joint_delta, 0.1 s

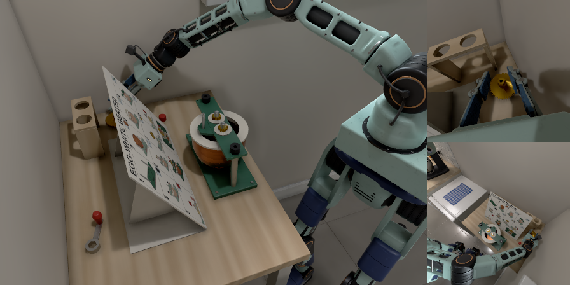R joints -93 -72 -148 59 -152 -24 -82, 430 -708 80, 70 -34 -63, -43 -90 0, 44. Torso joints 422. Base. Camera 774 192 758, -47 -55 -69, -76 65 0

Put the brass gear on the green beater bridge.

R497494499479474474513500
